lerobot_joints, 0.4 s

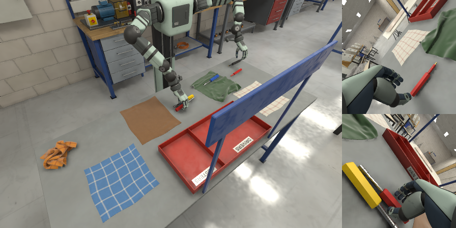R joints 92 51 46 96 17 22 -62, 530 -278 20, -1 -1 -100, 99 15 -1, 29, tips 12 19 104, 18 60 105, 3 60 105, -11 60 102. L joints 122 74 34 123 35 31 -54, 443 331 112, 0 0 -100, -100 -4 0, 30, tips 13 -18 105, 17 -60 105, 4 -61 105, -11 -61 102. Torso joints 838. Base. Camera 1146 -794 770, -57 39 -72, 58 82 -1
{"right_j1.pos": 92.4, "right_j2.pos": 50.9, "right_j3.pos": 46.4, "right_j4.pos": 95.8, "right_j5.pos": 16.7, "right_j6.pos": 22.2, "right_j7.pos": -62.1, "right_grip.pos": 36, "right_thumb_x.pos": 12.5, "right_thumb_y.pos": 19.0, "right_thumb_z.pos": 104.3, "right_index_x.pos": 17.9, "right_index_y.pos": 60.2, "right_index_z.pos": 105.2, "right_middle_x.pos": 3.0, "right_middle_y.pos": 60.2, "right_middle_z.pos": 105.1, "right_ring_x.pos": -10.7, "right_ring_y.pos": 60.2, "right_ring_z.pos": 102.1, "left_j1.pos": 122.1, "left_j2.pos": 74.3, "left_j3.pos": 33.9, "left_j4.pos": 123.3, "left_j5.pos": 34.9, "left_j6.pos": 31.3, "left_j7.pos": -54.4, "left_grip.pos": 37, "left_thumb_x.pos": 12.7, "left_thumb_y.pos": -17.9, "left_thumb_z.pos": 104.7, "left_index_x.pos": 17.2, "left_index_y.pos": -60.5, "left_index_z.pos": 105.4, "left_middle_x.pos": 3.6, "left_middle_y.pos": -60.7, "left_middle_z.pos": 105.4, "left_ring_x.pos": -10.7, "left_ring_y.pos": -61.2, "left_ring_z.pos": 102.0, "t1.pos": 837.5, "forward.pos": 0.0, "left.pos": 0.0, "turn_left.pos": 0.0}

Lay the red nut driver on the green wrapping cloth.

{"right_j1.pos": 91.2, "right_j2.pos": 50.2, "right_j3.pos": 46.1, "right_j4.pos": 94.5, "right_j5.pos": 15.4, "right_j6.pos": 22.1, "right_j7.pos": -62.4, "right_grip.pos": 35, "right_thumb_x.pos": 12.4, "right_thumb_y.pos": 19.4, "right_thumb_z.pos": 104.4, "right_index_x.pos": 17.8, "right_index_y.pos": 59.7, "right_index_z.pos": 105.2, "right_middle_x.pos": 3.1, "right_middle_y.pos": 60.2, "right_middle_z.pos": 105.0, "right_ring_x.pos": -9.9, "right_ring_y.pos": 59.5, "right_ring_z.pos": 102.0, "left_j1.pos": 122.1, "left_j2.pos": 74.3, "left_j3.pos": 33.9, "left_j4.pos": 123.3, "left_j5.pos": 34.9, "left_j6.pos": 31.3, "left_j7.pos": -54.3, "left_grip.pos": 37, "left_thumb_x.pos": 12.6, "left_thumb_y.pos": -18.1, "left_thumb_z.pos": 104.6, "left_index_x.pos": 17.2, "left_index_y.pos": -61.0, "left_index_z.pos": 105.1, "left_middle_x.pos": 3.7, "left_middle_y.pos": -60.8, "left_middle_z.pos": 105.4, "left_ring_x.pos": -10.6, "left_ring_y.pos": -60.5, "left_ring_z.pos": 102.0, "t1.pos": 837.5, "forward.pos": -0.1, "left.pos": 0.2, "turn_left.pos": 0.0}
